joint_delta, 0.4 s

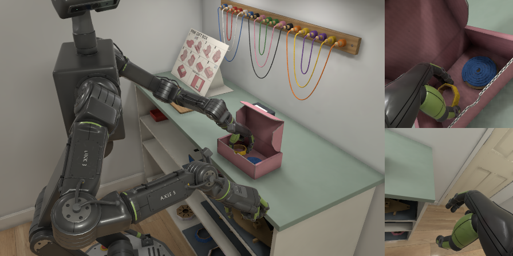R joints -39 68 26 124 47 -48 46, 394 -399 924, 13 15 -98, 97 -20 10, 62, tips 15 8 124, 24 85 126, 7 85 126, -10 41 66, -21 39 60. L joints 49 12 -68 86 15 -83 69, 535 1 845, 0 0 -100, -100 -8 0, 48, tips 14 -12 124, 24 -72 125, 7 -79 126, -10 -43 56, -22 -42 51. Torso joints 461. Base. Camera 106 -1045 1614, 19 84 -51, 97 -23 -2

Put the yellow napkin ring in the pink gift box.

R501501499499501499500501t500500500i500500500m500500500l500500500 L493498497491493512502505t501503500i500497500m500497500r500500500l501501501 B500500500
